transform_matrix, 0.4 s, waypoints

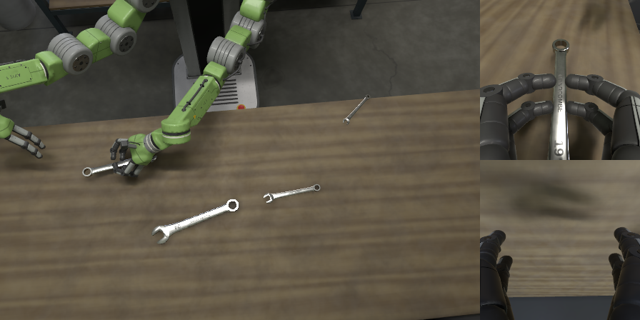R 560 -598 108, 34 0 -94, 0 100 0, 126, tips 18 -74 147, 18 74 147, -18 74 147, -18 -74 147. L 602 -314 48, 15 -83 -53, -98 -18 0, 9, tips 18 13 131, 18 -12 130, -18 -15 132, -18 15 132. Camera 966 34 1153, -29 3 -96, 9 100 1
right matrix: -0.939 0.003 0.343 0.560 0.002 1.000 -0.002 -0.598 -0.343 -0.001 -0.939 0.108; gripper: 0.126; thumb: 0.018 -0.074 0.147; index: 0.018 0.074 0.147; middle: -0.018 0.074 0.147; ring: -0.018 -0.074 0.147
left matrix: 0.096 -0.984 0.150 0.602 -0.523 -0.178 -0.834 -0.314 0.847 0.002 -0.532 0.048; gripper: 0.009; thumb: 0.018 0.013 0.131; index: 0.018 -0.012 0.130; middle: -0.018 -0.015 0.132; ring: -0.018 0.015 0.132

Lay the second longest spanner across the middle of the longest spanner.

right matrix: -0.939 0.003 0.343 0.559 0.003 1.000 -0.001 -0.598 -0.343 0.000 -0.939 0.108
left matrix: 0.095 -0.984 0.150 0.603 -0.522 -0.178 -0.834 -0.315 0.848 0.001 -0.530 0.054; gripper: 0.013; thumb: 0.018 0.015 0.131; index: 0.018 -0.015 0.130; middle: -0.018 -0.001 0.122; ring: -0.018 0.000 0.122
